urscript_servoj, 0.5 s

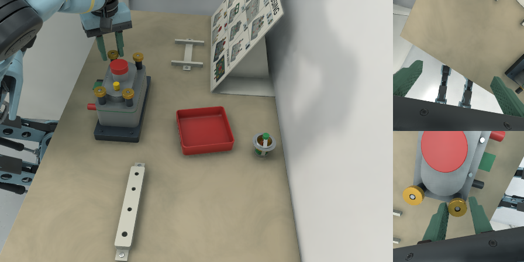R joints 10 144 50 120 135 -75 142, 400 -182 130, 1 0 -100, -99 -12 -1, 34. L joints 155 20 -79 85 -62 112 -107, 471 82 233, 0 0 -100, 0 -100 0, 110. Torso joints 273. Base. Camera 338 -941 661, 26 61 -75, 94 -33 5
servoj([0.1713, 2.5055, 0.8715, 2.0975, 2.3615, -1.3136, 2.4793]) # right
rq_move(177) # right
servoj([2.7036, 0.3573, -1.3751, 1.4823, -1.0870, 1.9575, -1.8703]) # left
rq_move(0) # left
set_torso([0.273])
set_base([0.000, 0.000, 0.0000])

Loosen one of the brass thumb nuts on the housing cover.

servoj([-0.0331, 2.4016, 1.1232, 2.1003, 2.2330, -1.4598, 1.5139]) # right
rq_move(255) # right
servoj([2.7024, 0.3579, -1.3754, 1.4841, -1.0873, 1.9565, -1.8696]) # left
set_base([0.000, 0.000, -0.0001])
